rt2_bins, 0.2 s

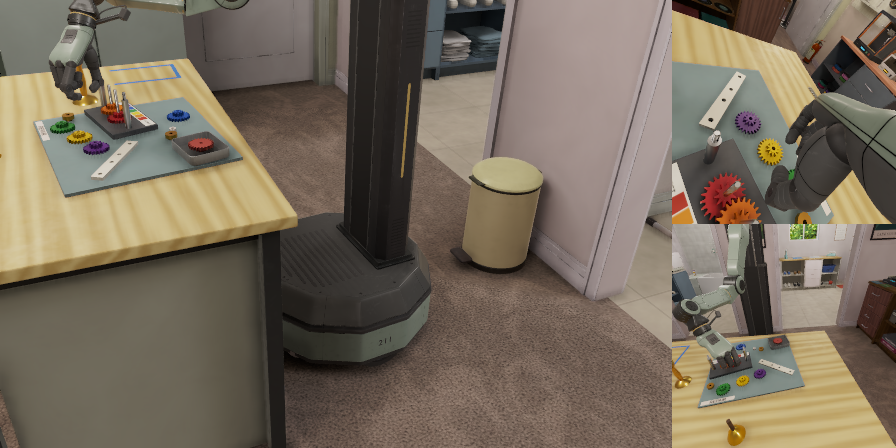R 665 -98 841, -6 5 -100, 73 69 -1, 22, tips 22 28 129, 23 85 130, 8 53 89, -13 49 79. Base. Camera 823 1520 1418, -40 -75 -52, -89 45 2

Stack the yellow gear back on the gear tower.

0 148 144 108 128 127 124 206 128 128 128 128 128 128 128 128 128 128 128 128 128 128 128
